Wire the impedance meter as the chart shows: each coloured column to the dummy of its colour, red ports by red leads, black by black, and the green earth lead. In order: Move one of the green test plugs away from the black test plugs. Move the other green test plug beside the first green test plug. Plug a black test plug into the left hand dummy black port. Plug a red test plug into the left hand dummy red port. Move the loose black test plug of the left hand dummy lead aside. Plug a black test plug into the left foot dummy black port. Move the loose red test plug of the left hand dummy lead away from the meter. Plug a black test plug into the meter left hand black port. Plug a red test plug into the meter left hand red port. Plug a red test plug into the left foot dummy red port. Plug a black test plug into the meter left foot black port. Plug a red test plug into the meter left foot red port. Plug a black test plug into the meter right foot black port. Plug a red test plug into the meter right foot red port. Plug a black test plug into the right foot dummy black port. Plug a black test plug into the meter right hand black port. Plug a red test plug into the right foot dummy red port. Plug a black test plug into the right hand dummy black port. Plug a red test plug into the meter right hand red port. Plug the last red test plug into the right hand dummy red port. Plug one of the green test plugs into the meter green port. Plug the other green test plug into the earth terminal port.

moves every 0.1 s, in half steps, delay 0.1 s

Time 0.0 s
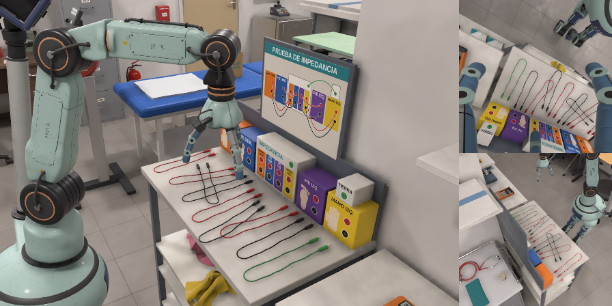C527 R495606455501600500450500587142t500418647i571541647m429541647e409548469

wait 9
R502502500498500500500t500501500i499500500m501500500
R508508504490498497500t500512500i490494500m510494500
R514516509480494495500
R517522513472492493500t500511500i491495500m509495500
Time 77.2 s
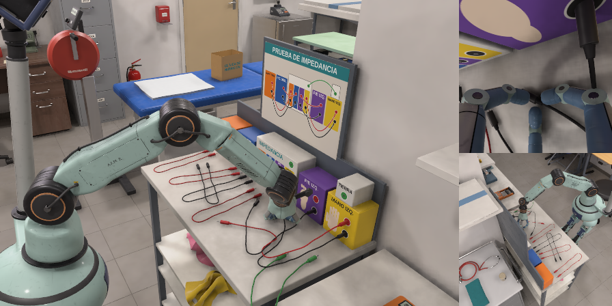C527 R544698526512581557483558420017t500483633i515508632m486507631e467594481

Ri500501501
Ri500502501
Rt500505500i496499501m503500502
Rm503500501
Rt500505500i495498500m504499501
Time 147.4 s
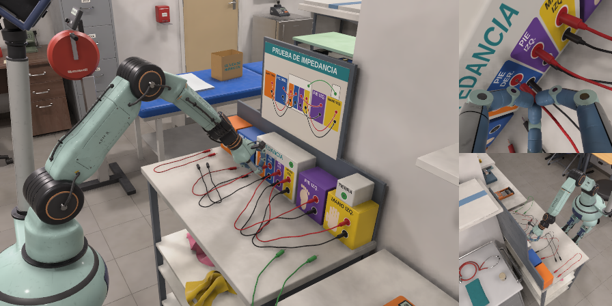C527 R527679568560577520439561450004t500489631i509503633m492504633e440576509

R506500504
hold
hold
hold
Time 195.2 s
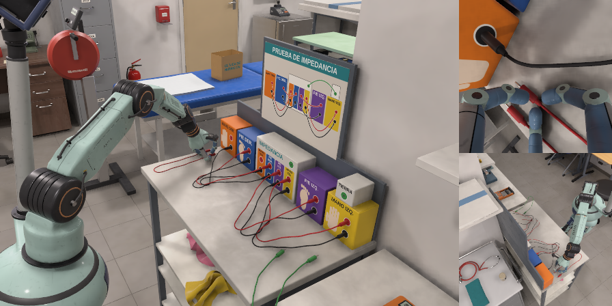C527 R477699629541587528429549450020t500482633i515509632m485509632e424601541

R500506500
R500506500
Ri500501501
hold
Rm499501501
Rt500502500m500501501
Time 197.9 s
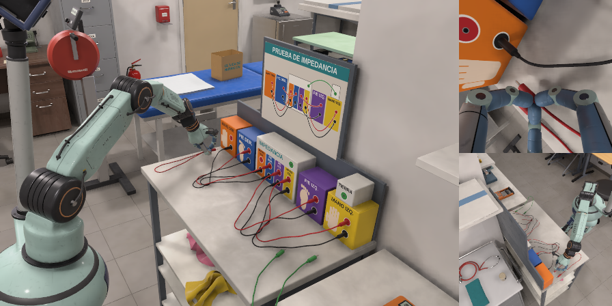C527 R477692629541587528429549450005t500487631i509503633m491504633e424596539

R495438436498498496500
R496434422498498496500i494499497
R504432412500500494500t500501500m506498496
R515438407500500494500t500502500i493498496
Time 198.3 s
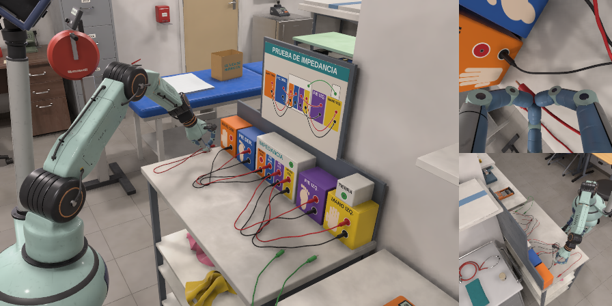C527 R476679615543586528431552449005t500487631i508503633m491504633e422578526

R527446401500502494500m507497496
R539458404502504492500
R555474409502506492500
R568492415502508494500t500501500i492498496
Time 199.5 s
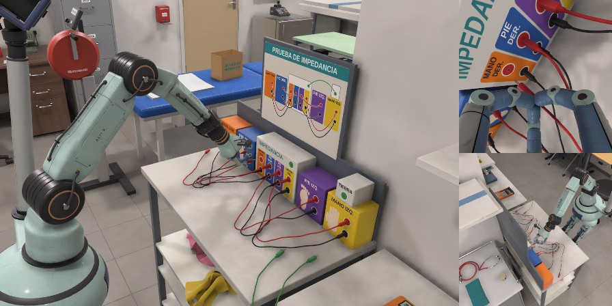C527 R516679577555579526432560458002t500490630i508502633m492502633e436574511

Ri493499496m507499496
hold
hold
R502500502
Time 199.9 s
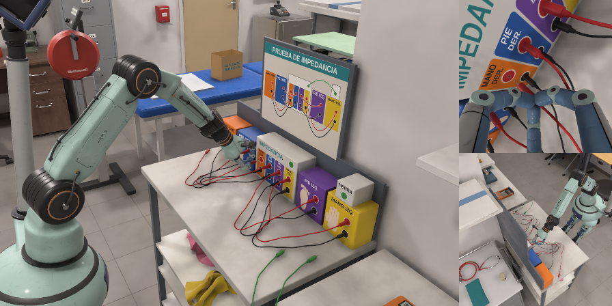C527 R517679577555579526432561458002t500490631i508502633m492502633e436574511

R506498506502500500500
R510496508
R512496507502498500500
R512500507
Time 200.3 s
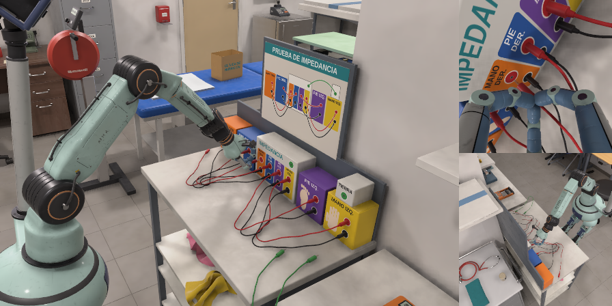C527 R518678579555579527432561459002t500490631i508502633m492502633e437575511

R510506508502500502500
R508508508
R508500506
hold
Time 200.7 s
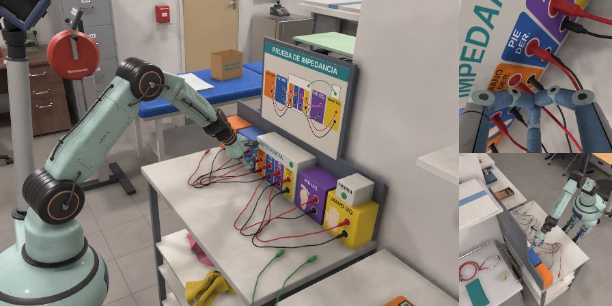C527 R520680580554579528432561459002t500490630i508502633m492502633e438577512

hold
R502500500t500499501m506499497
Ri494499497
hold
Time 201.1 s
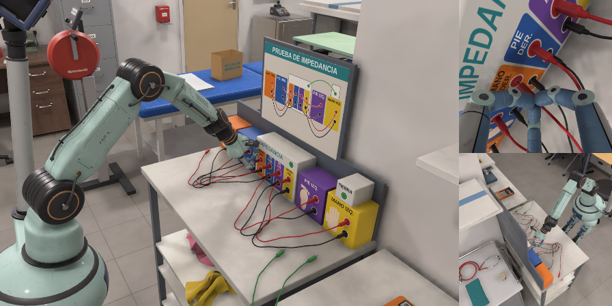C527 R520679580554579528432561459002t500490631i508502634m492503634e438577512

R506500502t500501500i493498496m507498496
R510500506i492498495
R516500509m508497495
R519502511t500501499i491497494m509497494
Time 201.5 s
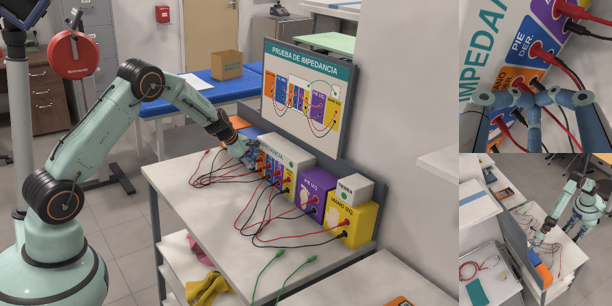C527 R521679581554579528432561459002t500491631i508503634m492503634e439578512

R519500513500500498500m509496494
R519500511
hold
R508502504
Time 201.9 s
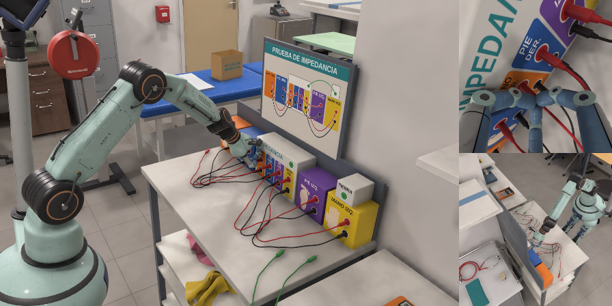C527 R523679582554579528432561459003t500492630i508505634m492506634e440579513

R504502502
R498502500
R498502498
hold
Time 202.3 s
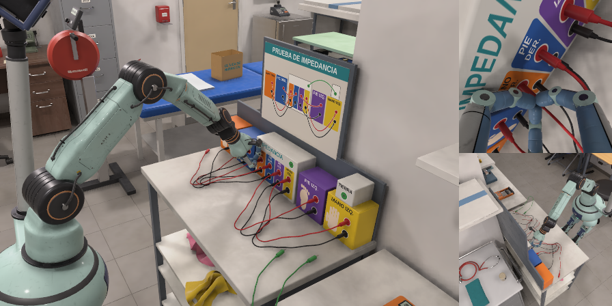C527 R523679582555579528432561459002t500491630i508503634m492503634e439579513

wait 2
Ri493498495m507498495
Rt500497501i498501497m502501497
Rt500494502i504505498m496504498
Rt500493502i506505499m495505499
Rt500494503i506505500m495505500
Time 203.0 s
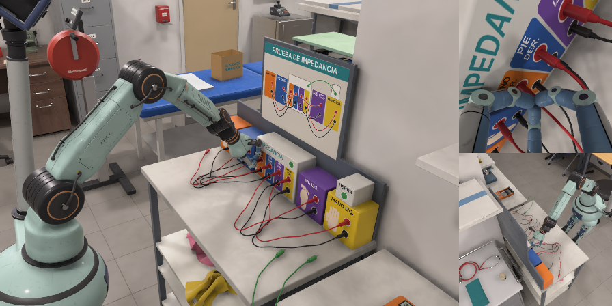C527 R523679582555579528432561459006t500488631i509505632m490505632e439579513

Rt500497501m497503501
Ri501501500m499501500
hold
R490492496
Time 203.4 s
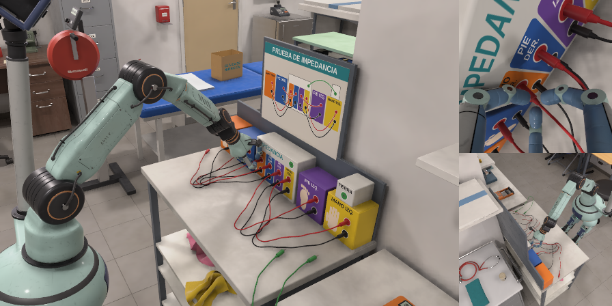C527 R523679582555579528432561459016t500484632i514508632m486508632e439579513

R475480487
R463472480
R461470478
R473478485
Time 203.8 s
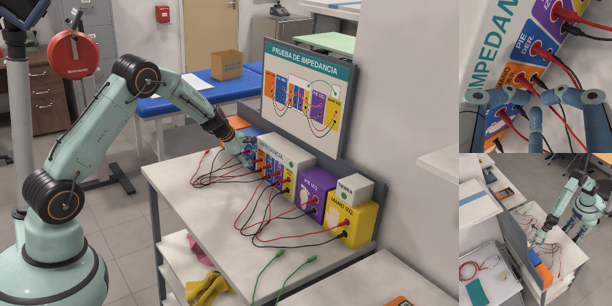C527 R516674578555579528433562459016t500484632i514508632m486508632e435572509

hold
R496500500
hold
Rt500501500m500499500
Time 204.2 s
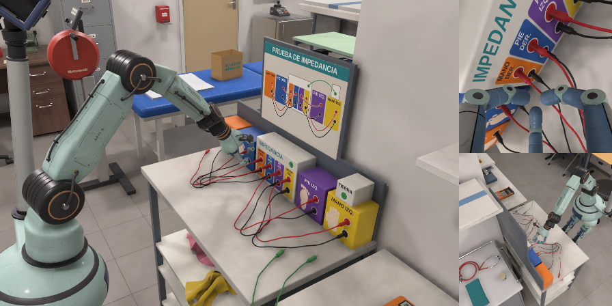C527 R515673577555579528432561459016t500484632i514508632m486508632e433570508

R494500510502494498500t500505500i496498500m504497500
R483500527504488494500
R468502544506480494500t500501500i500499500m501500500
R455504560508470496500t500502499i497498498m503498498
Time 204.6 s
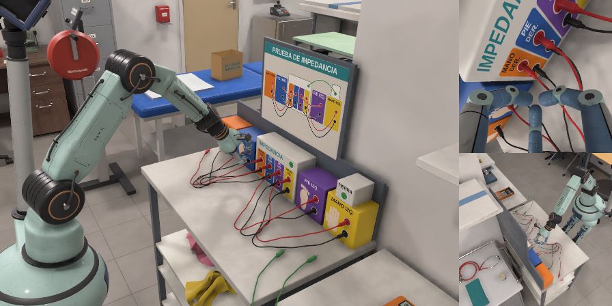C527 R511673583554576535438565456009t500488632i511506632m489506632e432570509

R444510571508464498500t500499500i500499500m501500500
R436516579506460498500t500502499i496498499m503498499
R434520585510456503500t500504498i495498497m505497497
R436524585517452511500t500504498i495498497
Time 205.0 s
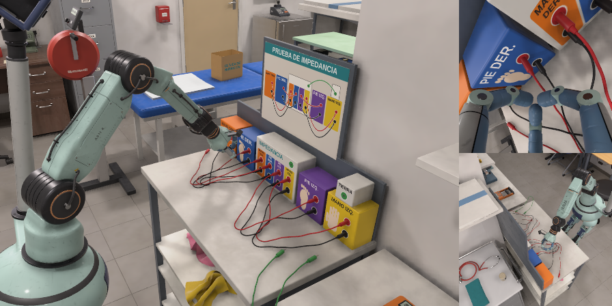C527 R497676600542573553453568443004t500489631i509505631m492505631e431573513

R440526581513454513500i496498498
R440528577503458510500t500498502i502501503m497502503
R446526569498464508500t500498502
R455526558494470508500m498502502
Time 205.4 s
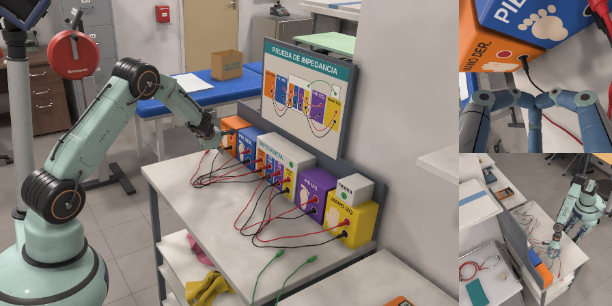C527 R484681617518573566467568434004t500489632i508505632m491505632e434580520

R462526548490476505500
R466524542486480501500
R472522537484484499500
R474522533482488495500
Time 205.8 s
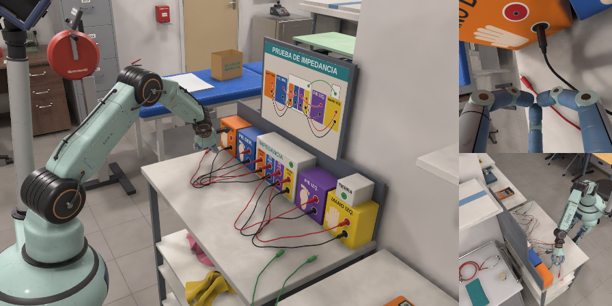C527 R476687627506580560477560423005t500489632i509505633m491505632e434588527

R479522529480492491500
R481518529483494489500
R489512521488498491500
hold
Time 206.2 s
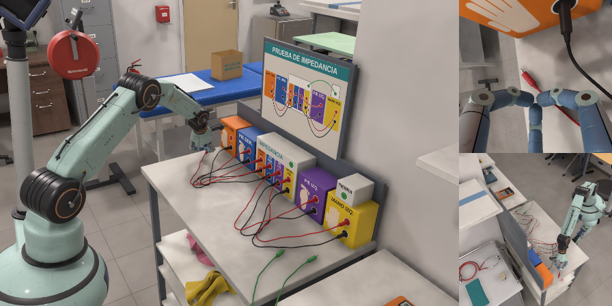C527 R471691632509586551484551416005t500489632i509505633m491505632e431593533

hold
R500502500t500499500i501501499m499501500
R501508510500498500500t500493500i507504499m493504500
R503514520498498500500i507504500
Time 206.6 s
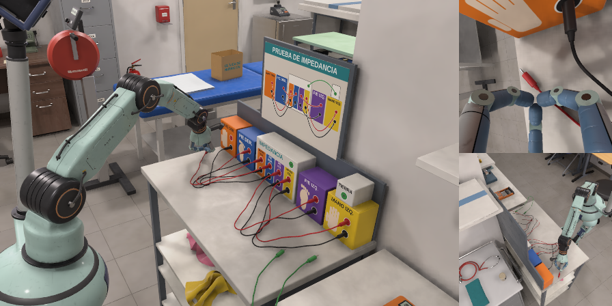C527 R472691633509586550484551416008t500487632i510506632m490506632e431595534

R505518522
R503520518
R503520512
R502520508
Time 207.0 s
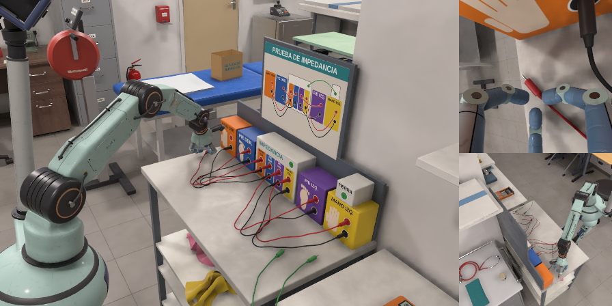C527 R472696637509586550485550415020t500482632i516509633m484509632e432601537

R502518506
R500518504
hold
hold
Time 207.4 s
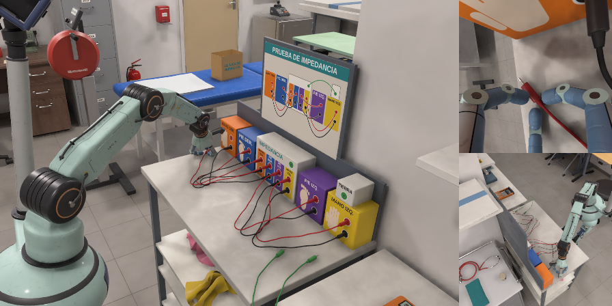C527 R472698638509586550485551415020t500482632i516508632m484509632e432603538

hold
Rt500505500i496499501m504499501
hold
Rt500505500i496498500m504498500
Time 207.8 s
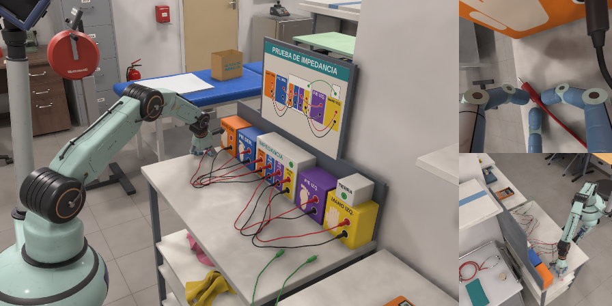C527 R472698638509586550485551415015t500485632i514508633m486508632e432603538

Rt500504500i495498500m504498500
R500506500t500499501i495497500m504497500
Ri499500500
Ri500500499m504497500
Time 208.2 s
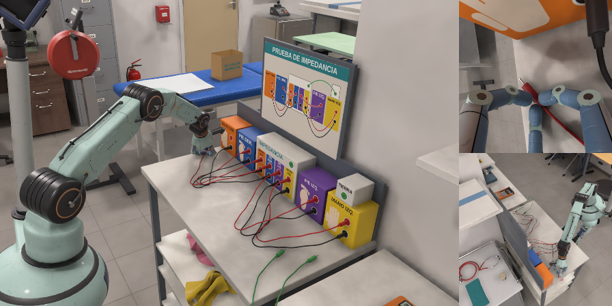C527 R473698638509586550485551415009t500486632i511506634m491505633e432603538

Rm504498500
Rt500499501i498499499m501500500
Rt500502499i495497497m503499497
R500502502t500503499i494497497m504498496
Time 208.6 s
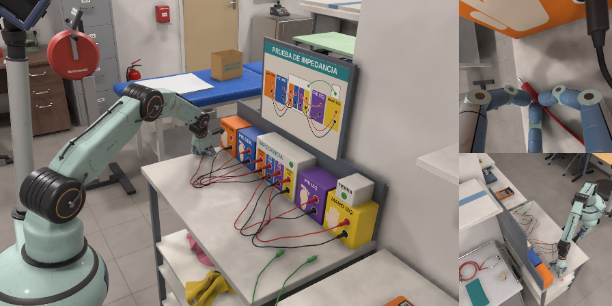C527 R472698638509586550485551415008t500485632i511506633m492504633e432603538

R500496502
R500486500i494496496m505498496
R500468500m505498496
R500462500t500502499i494497496m506498496
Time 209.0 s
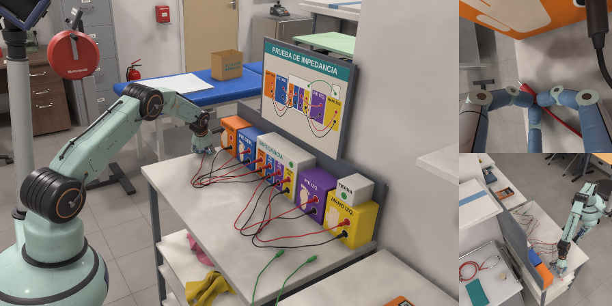C527 R472695638509586550485551415005t500488631i510504632m492504632e431601537

R500474500
hold
hold
R500494496510502506500
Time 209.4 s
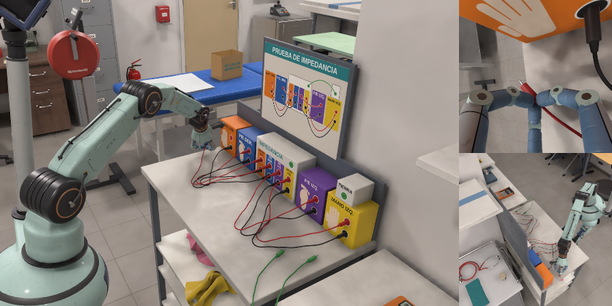C527 R472692638509586550485551415005t500489630i510504632m492504632e431600537

R500486492521506511500m506498496
R504480490525512511500
R509476488526518507500
R515474487526526501500
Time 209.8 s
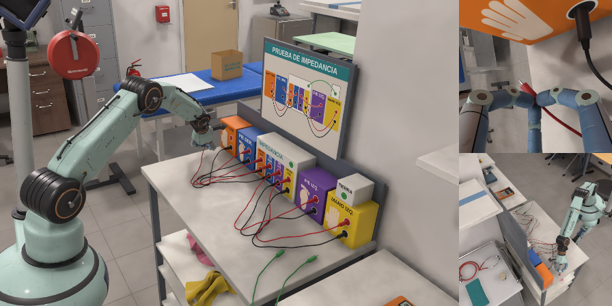C527 R473688637508577563474563427004t500489630i510504632m492503632e432593532

R517472483522534497500
R521472475514544495500
R521472471506552492500
R521472473503554488500
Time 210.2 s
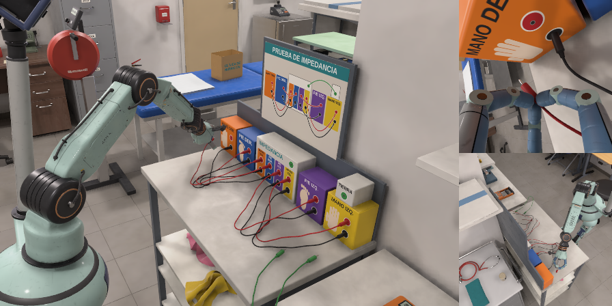C527 R479681631532569565456572445004t500489630i510504632m492503632e428585528

R519476475499552486500
R517482477492546492500
R515488481488538499500
R515494489488530505500
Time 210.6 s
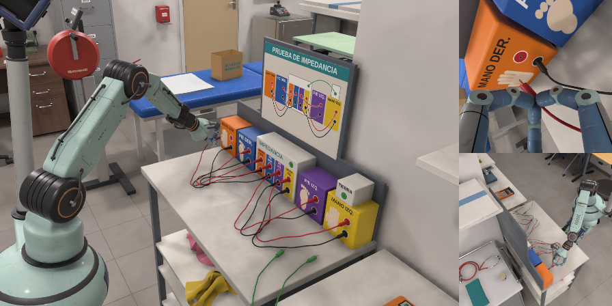C527 R484677625555569547444572459004t500489630i510504632m492503632e423583530

R514502497488522507500
R518506507492514508500
R519508513496508506500
R516506509
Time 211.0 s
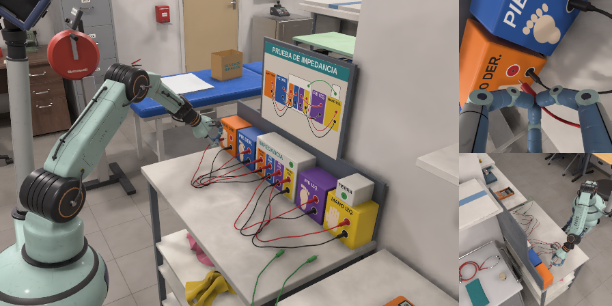C527 R487679626555575536436566461004t500489630i510504632m492503632e424587533

hold
R500500500500500500500
R500500500
hold
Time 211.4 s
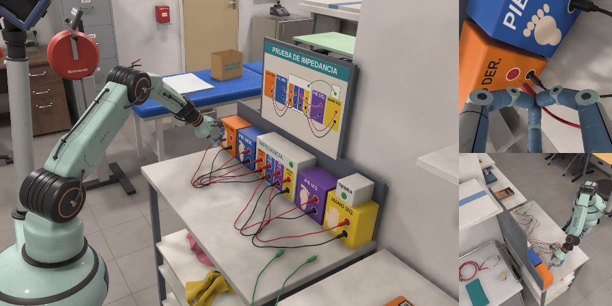C527 R488679626555575535435566461004t500489630i510504632m492503632e424588534

hold
R506500502502500498500
R510498504502498498500
R512498505504498498500
R512500505504498498500
